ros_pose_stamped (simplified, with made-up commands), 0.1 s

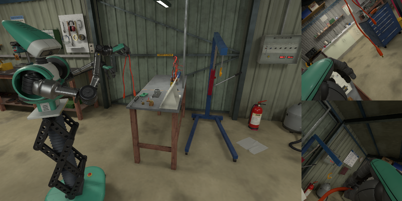R 567 46 1418, 71 24 -66, 63 20 75, 0, tips 16 40 125, 25 52 126, 7 51 126, -10 43 56, -22 42 51. L 420 394 1174, 25 -26 -93, -66 66 -36, 46, tips 15 -16 124, 24 -78 126, 7 -77 126, -10 -40 66, -21 -39 59. Base. Camera 444 -1202 1574, 20 90 -39, 97 -23 -4
right_pose: {position: {x: 0.5670, y: 0.0462, z: 1.4178}, orientation: {x: 0.537, y: 0.737, z: 0.336, w: 0.236}}
right_gripper: {position: 0.0000}
right_thumb: {thumb_x: 0.0155, thumb_y: 0.0403, thumb_z: 0.1254}
right_index: {index_x: 0.0254, index_y: 0.0517, index_z: 0.1262}
right_middle: {middle_x: 0.0065, middle_y: 0.0509, middle_z: 0.1259}
right_ring: {ring_x: -0.0100, ring_y: 0.0432, ring_z: 0.0558}
right_little: {little_x: -0.0217, little_y: 0.0419, little_z: 0.0506}
left_pose: {position: {x: 0.4202, y: 0.3940, z: 1.1740}, orientation: {x: -0.374, y: 0.909, z: -0.172, w: 0.069}}
left_gripper: {position: 0.0462}
left_thumb: {thumb_x: 0.0151, thumb_y: -0.0163, thumb_z: 0.1245}
left_index: {index_x: 0.0236, index_y: -0.0775, index_z: 0.1258}
left_middle: {middle_x: 0.0068, middle_y: -0.0775, middle_z: 0.1257}
left_ring: {ring_x: -0.0098, ring_y: -0.0400, ring_z: 0.0661}
left_little: {little_x: -0.0212, little_y: -0.0392, little_z: 0.0594}
base: {forward: 0.0000, left: 0.0000, turn_left: 0.000}

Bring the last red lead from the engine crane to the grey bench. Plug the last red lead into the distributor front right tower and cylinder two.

right_pose: {position: {x: 0.5674, y: 0.0474, z: 1.4177}, orientation: {x: 0.537, y: 0.737, z: 0.335, w: 0.236}}
right_thumb: {thumb_x: 0.0173, thumb_y: 0.0643, thumb_z: 0.1156}
right_index: {index_x: 0.0209, index_y: 0.0390, index_z: 0.1212}
right_middle: {middle_x: 0.0053, middle_y: 0.0409, middle_z: 0.1204}
left_pose: {position: {x: 0.4206, y: 0.3950, z: 1.1735}, orientation: {x: -0.374, y: 0.909, z: -0.173, w: 0.068}}
base: {forward: 0.0042, left: 0.0235, turn_left: -0.007}
